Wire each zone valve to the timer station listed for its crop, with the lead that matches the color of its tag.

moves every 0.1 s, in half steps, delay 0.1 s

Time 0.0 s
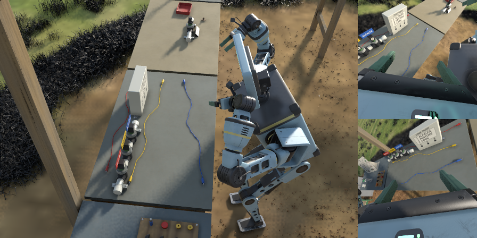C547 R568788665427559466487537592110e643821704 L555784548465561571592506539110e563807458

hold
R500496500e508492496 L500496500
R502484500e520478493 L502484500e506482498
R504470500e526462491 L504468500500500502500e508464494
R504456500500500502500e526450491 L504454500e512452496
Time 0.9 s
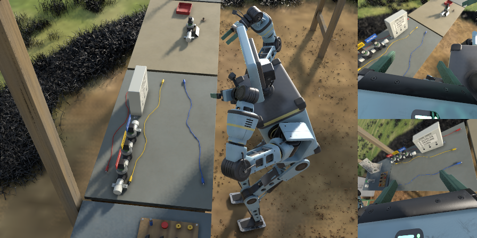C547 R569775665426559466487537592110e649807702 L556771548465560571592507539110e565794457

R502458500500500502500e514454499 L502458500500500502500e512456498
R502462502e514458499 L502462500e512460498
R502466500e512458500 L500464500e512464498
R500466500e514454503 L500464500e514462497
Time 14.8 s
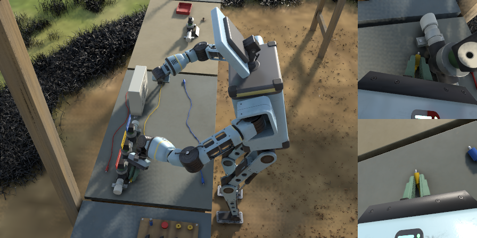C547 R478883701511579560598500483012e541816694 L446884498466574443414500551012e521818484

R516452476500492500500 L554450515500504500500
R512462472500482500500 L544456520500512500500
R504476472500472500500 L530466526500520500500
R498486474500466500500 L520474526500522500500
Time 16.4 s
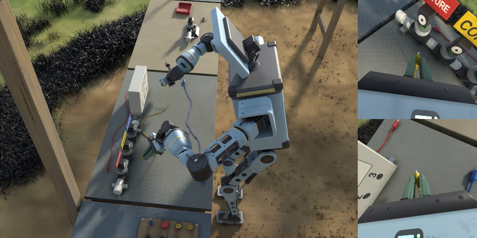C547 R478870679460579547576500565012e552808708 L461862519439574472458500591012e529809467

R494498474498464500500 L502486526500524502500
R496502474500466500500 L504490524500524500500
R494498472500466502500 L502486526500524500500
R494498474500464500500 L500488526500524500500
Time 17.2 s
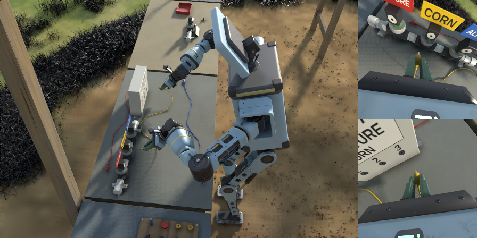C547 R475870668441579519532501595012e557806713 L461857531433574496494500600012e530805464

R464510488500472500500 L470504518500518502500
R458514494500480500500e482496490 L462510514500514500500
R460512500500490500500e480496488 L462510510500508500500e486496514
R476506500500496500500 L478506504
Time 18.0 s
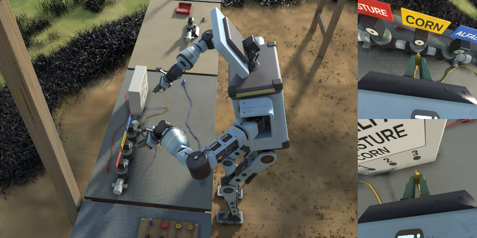C547 R465873665439579506510500600012e553805710 L452858535432573506509500600012e528804467

hold
R488500510 L488504500
R478500516500498500500 L478506500500502500500
R472500514 L474504502
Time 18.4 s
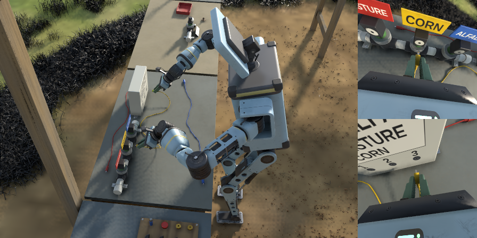C547 R464873666439579506510500599012e553805710 L451859535432573506509500600012e527804467

R472502508 L474502502
R478500504502500502500 L480500500
R486500502 L486500502
R488500502 L486498502
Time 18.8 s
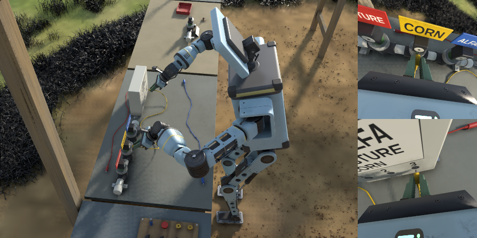C547 R458873668438578506509500600012e551805709 L446859535432573507510500600012e526804469

R486500502 L486498502
R484500502 L482500502500500500500
R480500502 L480500502
R476500504 L476500504
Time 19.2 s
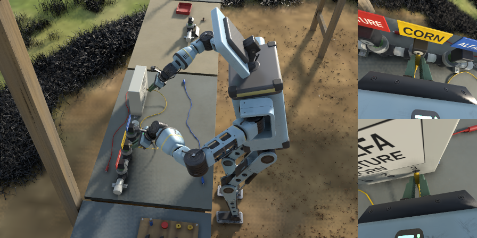C547 R456873668438579506509500600012e550805707 L444859535433574507510500600012e525804471

R472500504 L472500504
L472500504
hold
hold
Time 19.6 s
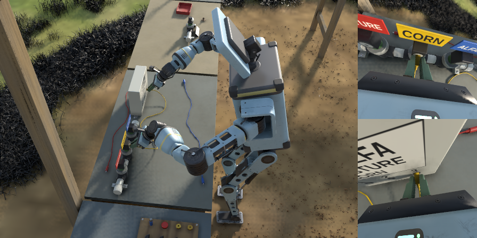C547 R455873668439579506509500600012e548805706 L443859536434575506510500600012e524804472

R492502502 L492502502
R502502500 L502502500
L504502500
R502500500
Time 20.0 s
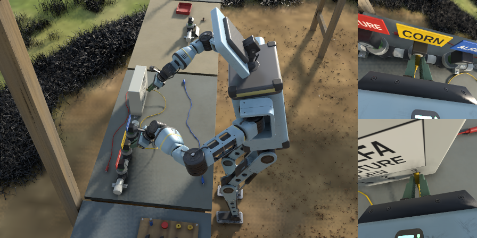C547 R455873668438579506509500600012e549806707 L443859536433574507510500600012e524805471

hold
hold
R502500500500500500515 L502502500500500500515
Re498492500
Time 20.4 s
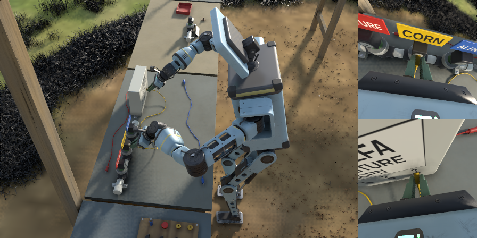C547 R455873668438578506509500600012e549806707 L443859536432573507510500600012e524805471

hold
hold
R504492500500502498507 L504490498500498500507
R514474500500506500500 L514474498500492498500e500482494
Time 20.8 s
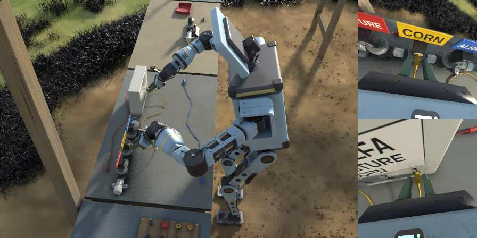C547 R456873668438578506509500600033e549805707 L443859535433573507510500600034e525805471

R526456504500514500500 L530460492502484498500
R538450510500522498500 L548458485502476498500
R544452516500526498500 L560468477504470496500
R546464522500530500500 L566486471504466494500
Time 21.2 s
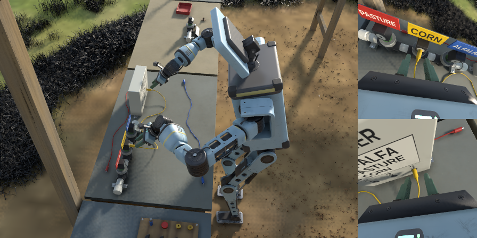C547 R462864669440579513522500598034e552802710 L451851533433574498496498600034e526802469

R546476526498530500500 L572500467504464494500e512500484
R544482528498530498500 L574508467504464494500e512502484
R544482530500530498500 L574512465502464494500e514506486
R544484530500530498500 L574514467502464494500e514510488
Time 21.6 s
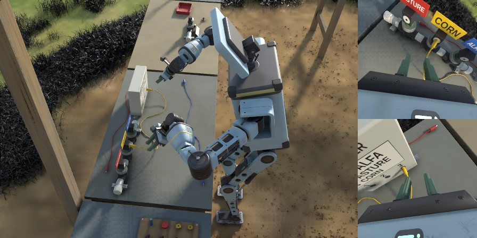C547 R472858675445579526543501590034e557800714 L467851526439577484469496595034e529802465

R546490532500532498500 L574518467504464496500e514512488
R548498531500532498500 L574522465504464494500e514514488
R548498531500532498500 L572522465504464494500e514514488
R550500533500532498500 L570522465502464494500
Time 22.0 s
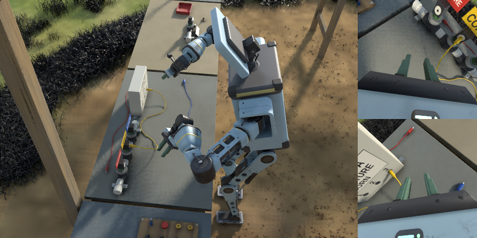C547 R483856682453580538564501577034e561799716 L484855519448580470445494583034e532804462

R552506533498532498500 L570528465502466494500
R554510535498532500500 L570530465504464494500
R556516535500532498500e522498510 L570534465504464494500
R558520535500532498500e522498510 L568536465504464494500
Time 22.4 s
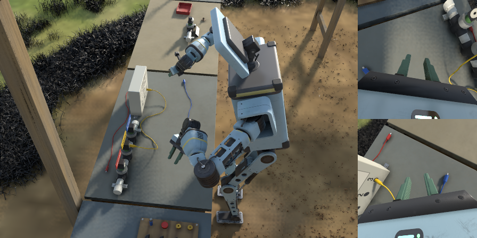C547 R494858690464580548581501559034e565799719 L500861511460583460424495565034e536808459

R558522535500532498500 L568536465504464494500
R558526535500534498500 L570538465504466494500
R552526531498532500500 L570536467502466496500
R548534527498532498500 L572536471502464494500e526510484
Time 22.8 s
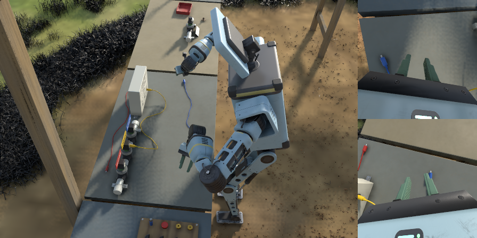C547 R507863697477580555593501537034e571800721 L515869504475585454410496543034e543812455

R538542522500530498500 L574534477504466494500e526506484
R526554514500526498500 L576534483504468496500
R516556506500520498500 L572530487504472496500
R506548502500514500500 L558520493502478496500
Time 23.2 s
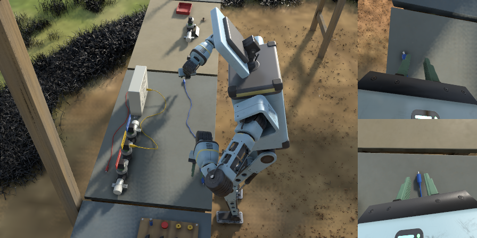C547 R515873701490581558599500517034e572803721 L532877499490587451402499518034e549814451

R500532500498510500500 L536512496502484496500
R500514500 L516506498
R500502498500500500500
R500500498
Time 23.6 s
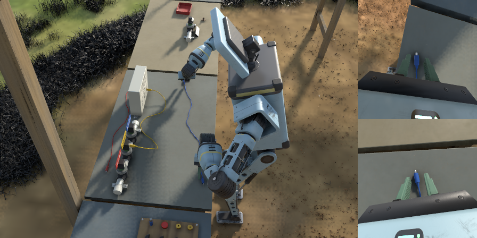C547 R515879701494581558599500511034e570806720 L539879498496588452400500509034e553816450

hold
hold
R498504502 L500504502
R496514506 L500512500
R496520508 L500514500498500502500
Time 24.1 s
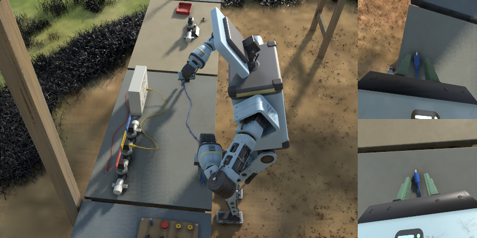C547 R515879702494581558599500511034e570807720 L539880498496588452400500509034e553816450

R498520506 L498510500
R500518502
R500514500500498500500 L500504498
R500508500
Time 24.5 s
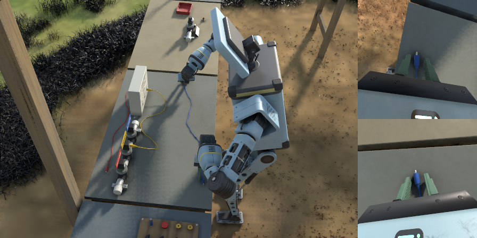C547 R514884703494581558599500511034e570808719 L539882498495587451400500509034e552817451

R500506500 L500502500
R500506500500500500466 L500502500500500500466
hold
R496506500498500502500
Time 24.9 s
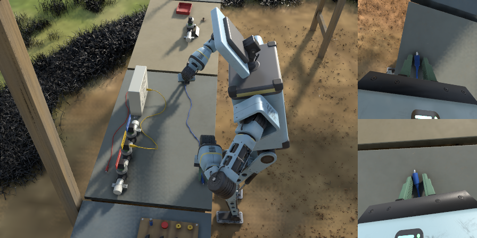C547 R515884703494581559599499512019e570809719 L539882498495587451400500509019e553817451

R494504502
hold
hold
L498504500
hold
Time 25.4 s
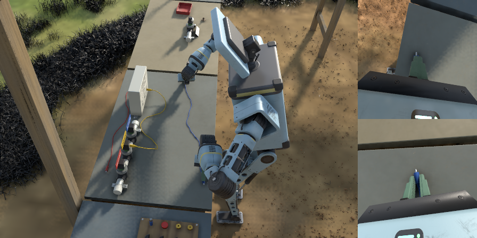C547 R514884703494581558599499512012e570809719 L539881498495587451400500509000e553817451

hold
hold
L500494500502500498532
L502490500502498498500
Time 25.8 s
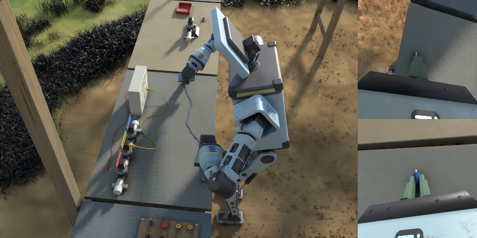C547 R514884703493581558599500512012e570809719 L539881498495587451400500509000e552817451

L502492502
L500500502
L500512502
L500520500
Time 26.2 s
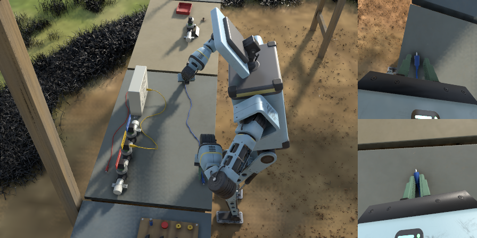C547 R514884703493581558599500512012e570809719 L539880498496588452400500508032e553817450

L500520500
L500516500
L498510502
hold
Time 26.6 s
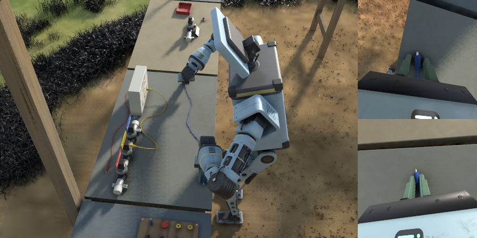C547 R514884703493581558599500512012e570809719 L539884498496587452400500508032e553818451

hold
L500500500
hold
L500502500
L498506502500500500468
hold
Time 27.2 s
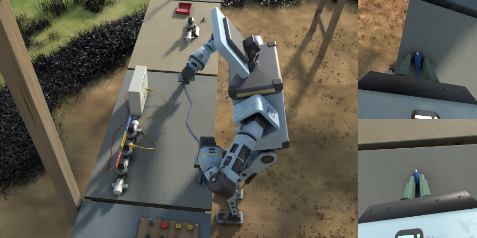C547 R514884703493581558599500512012e570809719 L539885498496587452400500508031e553818451

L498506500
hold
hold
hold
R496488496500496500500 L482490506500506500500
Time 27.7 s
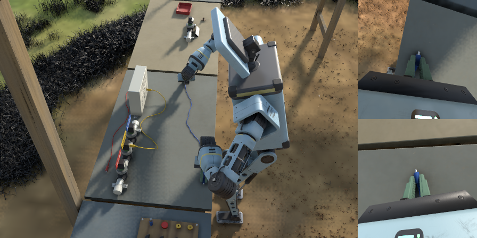C547 R514884703493581558599500512012e570809719 L540885498496587452400500508012e553819451

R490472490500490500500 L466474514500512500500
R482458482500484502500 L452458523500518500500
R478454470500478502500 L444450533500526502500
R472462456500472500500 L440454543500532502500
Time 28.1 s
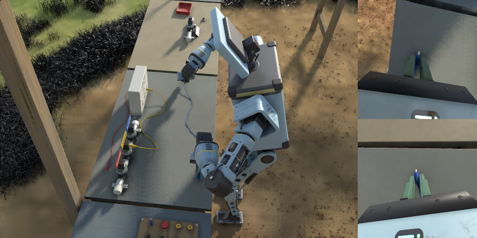C547 R511877699487581557598500521013e570807719 L531878502491588453402500519013e549818453

R471478446502470500500 L441466549500534500500e452494533
R469486442502468500500 L443474553500536500500e452494535
R467490438500468500500 L447476555500538502500e454492536
R467492436498468500500 L449478555500536502500e452480537
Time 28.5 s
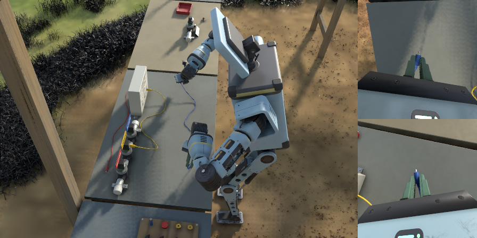C547 R505872687475581553590500543012e565806717 L518871513479588457411500545012e539817460

R469494438500470500500 L449480555500536502500e450462537
R469496438500470502500 L449480555500536500500e454458536
R469498436500468502500 L449482555500536500500e462470534
R469498434500468500500 L451482557500536500500
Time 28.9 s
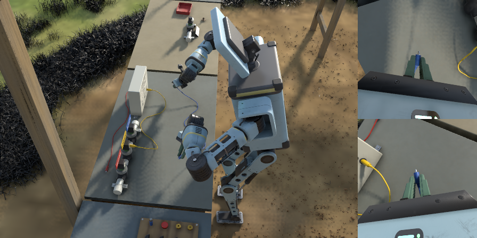C547 R498871673462581546578500563012e558808713 L507866525467587464426500567012e528810468

R469498434500468500500e466500476 L453482558500536502500
R469498436500470502500e468496476 L451484557500536502500
R469498436500470500500 L451484557500538500500
R469498436500468500500 L451484557500536500500
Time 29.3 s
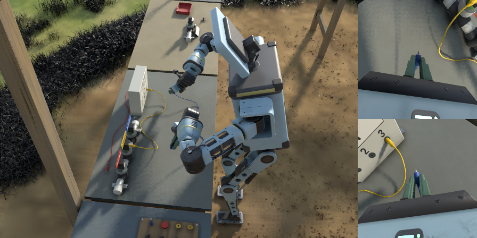C547 R490870659452580536560500580012e551808707 L496862538458587474448500585012e522806475

R467498436498468502500 L449482557502536502500
R465498436498470502500 L449484557502536502500
R465498436500470500500 L447484557500536502500
R465500438500470500500e470494472 L445486557500536500500
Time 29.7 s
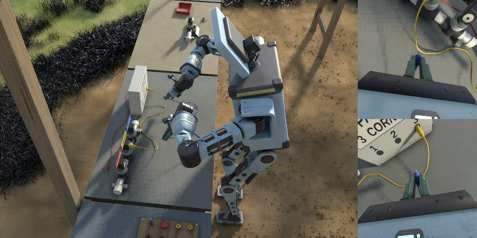C547 R483870644445580523540500592012e544809701 L485859551452587487473499596012e518803481

R461502442500470500500 L443486555500536500500
R459502450500472502500 L441490547500532502500e486484524
R456504458500476502500 L438494543502528502500e488486524
R450508475500482500500 L434502531502520500500
